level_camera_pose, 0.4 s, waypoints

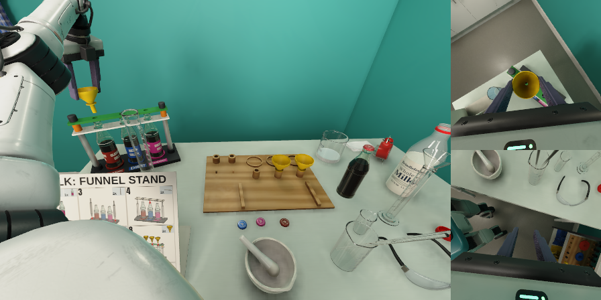R 350 337 1, -4 98 20, 98 0 18, 42. L -471 201 630, -32 94 11, 35 0 94, 69. Base. Head 44 35. Camera 533, 0 57 82, 100 0 0
R587584250496598520598500518042 L382550407468594511535500594069 B500500500 E500500

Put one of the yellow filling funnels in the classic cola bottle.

R588584250 L381551407468594511535501594067
